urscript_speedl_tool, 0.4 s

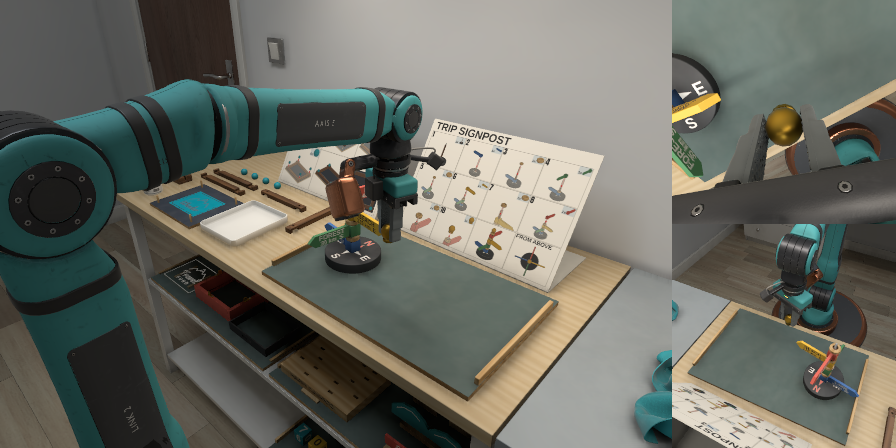R 88 450 813, 0 100 -1, 42 -1 -91, 30. Camera 624, -1 47 88, 100 3 0

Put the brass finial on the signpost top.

speedl(in_tool([0.009, -0.241, -0.117, 0.00, 0.00, -0.61]), a=5)
rq_move(215)
